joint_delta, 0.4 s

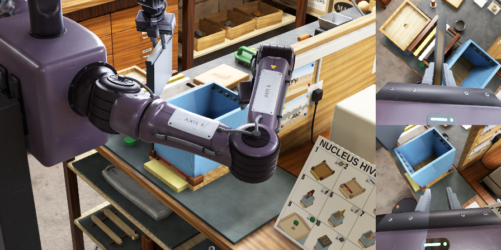R joints 73 68 -62 109 -65 11 -107, 532 -188 370, 32 56 -76, 87 -50 0, 35. L joints 141 27 -134 109 -69 12 16, 534 214 404, 34 25 -91, 58 -81 0, 18. Torso joints 933. Base. Camera -483 -1093 1148, 56 64 -53, 76 -65 2

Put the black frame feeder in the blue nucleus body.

R500500500500501500500500 L447509551449531473323482 B500500500
